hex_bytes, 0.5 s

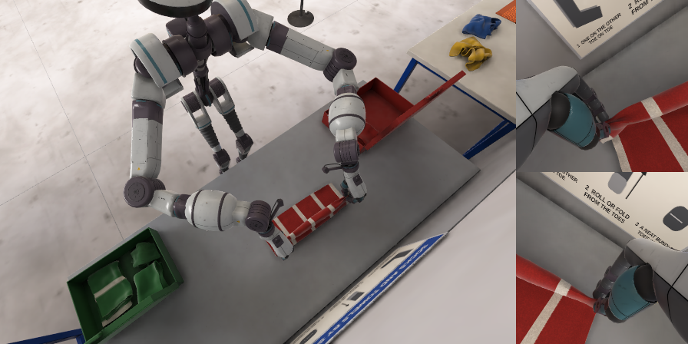R 20 1062 154, -3 100 5, 58 6 -81, 0, tips 20 44 153, 30 63 155, 5 63 154. L 323 1060 372, -3 100 5, -59 -6 80, 0, tips 24 -51 151, 28 -74 154, 6 -69 153. Base. Camera 1988, -6 90 42, 100 7 0

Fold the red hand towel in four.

7FA6998E58677EF803FFF8008008008008008008008008007FD9688DB7987F17FFFFF800800800800800800800800800800800800
